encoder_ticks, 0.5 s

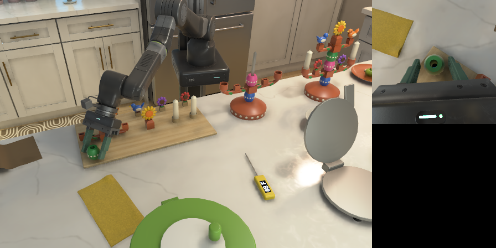R joints 30 71 35 -10 37 -164, 767 -507 947, 48 -39 -79, -64 -77 -1, 58. Torso joints 488. Base. Camera 1571 -359 1613, -79 15 -59, 18 98 0
2388,2853,2441,1938,2469,177,58,488,0,0,2048

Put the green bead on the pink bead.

2388,2850,2443,1939,2472,177,0,488,0,0,2048
